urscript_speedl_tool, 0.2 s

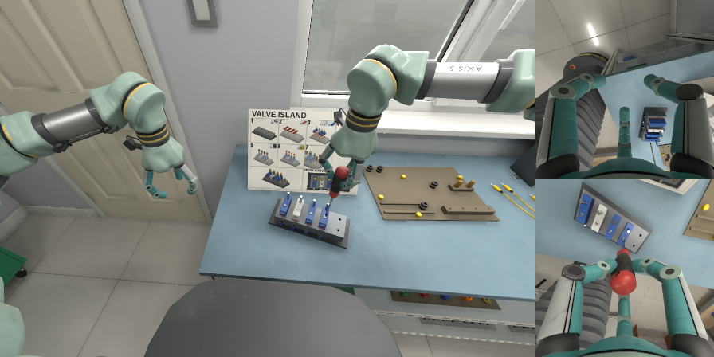R 182 370 363, 0 100 1, 94 0 -35, 25, tips 0 -21 145, 17 9 145, -19 10 146. L -241 414 371, -1 100 0, -19 0 98, 62, tips 0 39 147, 34 -19 146, -34 -20 146. Base. Head 5 46. Camera 1393, 0 72 69, 100 0 0

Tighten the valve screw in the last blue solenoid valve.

speedl(in_tool([0.003, -0.006, 0.000, -0.02, -0.01, -2.20]), a=5) # right
rq_move(237) # right
set_thumb([0.000, 0.000, 0.000]) # right
set_index([0.000, 0.000, 0.000]) # right
set_middle([0.000, 0.000, 0.000]) # right
speedl(in_tool([0.000, 0.000, 0.000, 0.00, 0.00, 0.00]), a=5) # left
rq_move(143) # left
set_thumb([0.000, 0.000, 0.000]) # left
set_index([0.000, 0.000, 0.000]) # left
set_middle([0.000, 0.000, 0.000]) # left
set_base([0.000, 0.000, 0.00])
set_head([0.00, 0.00])
